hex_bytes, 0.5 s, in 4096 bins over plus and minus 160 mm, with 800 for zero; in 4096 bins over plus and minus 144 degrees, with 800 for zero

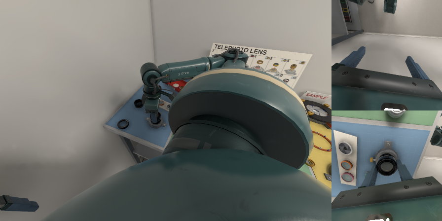R -49 396 339, 1 100 0, -8 0 -100, 51. L -350 345 -39, -1 100 -1, -53 -1 -85, 110. Base. Head -58 47. Camera 1304, 0 73 68, 100 0 0

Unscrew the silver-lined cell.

8047FA7FD8037FE957667800800800800800800000800800800800800
